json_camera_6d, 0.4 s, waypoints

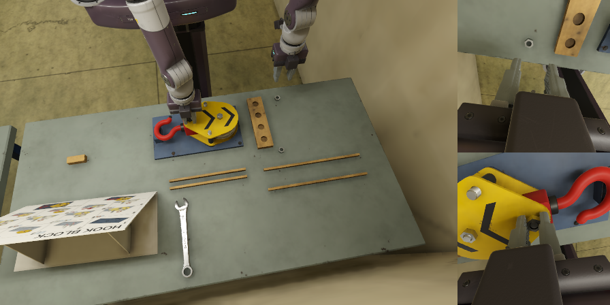R -129 -111 829, 1 39 92, -99 10 -4, 18. L 180 -255 836, 0 41 91, -99 13 -6, 35. Base. Camera 816, 0 -40 -92
{"right": {"position": [-0.129, -0.111, 0.829], "rotation": [0.104, 0.914, -0.393, -0.995, 0.098, -0.036], "gripper": 0.018}, "left": {"position": [0.180, -0.255, 0.836], "rotation": [0.144, 0.903, -0.404, -0.990, 0.133, -0.055], "gripper": 0.035}, "base": [0.000, 0.000, 0.000]}

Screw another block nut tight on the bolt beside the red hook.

{"right": {"position": [-0.128, -0.112, 0.829], "rotation": [-0.743, 0.617, -0.260, -0.669, -0.681, 0.297], "gripper": 0.000}, "left": {"position": [0.180, -0.255, 0.836], "rotation": [0.144, 0.903, -0.404, -0.990, 0.134, -0.055], "gripper": 0.035}, "base": [0.000, 0.000, 0.000]}
